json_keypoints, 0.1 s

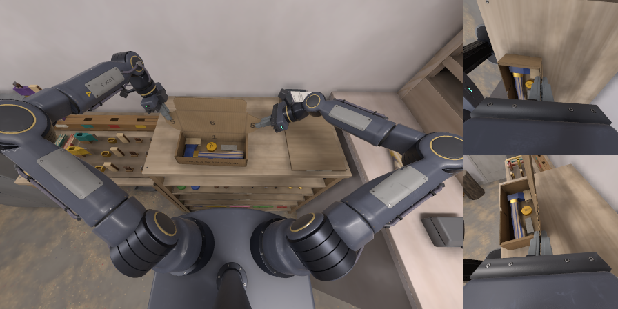R 506 -102 144, 13 77 -62, 98 -20 -4, 2. L 527 270 164, -4 -26 -97, 100 -2 -4, 2. Base. Head 1 60. Camera 41 1 694, 50 1 -87, 2 -100 0
{"right": {"points": [490.0, -195.0, 218.5, 495.3, -100.0, 144.6, 517.1, -104.6, 143.7]}, "left": {"points": [532.0, 300.5, 279.7, 538.0, 269.6, 163.4, 515.7, 270.0, 164.2]}, "base": [0.0, 0.0, 0.000], "head": [0.016, 1.043]}

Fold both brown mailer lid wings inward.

{"right": {"points": [457.6, -183.9, 219.6, 485.6, -93.7, 144.9, 504.0, -102.1, 144.3]}, "left": {"points": [512.3, 297.2, 280.5, 525.6, 269.8, 164.0, 506.0, 265.0, 164.6]}}
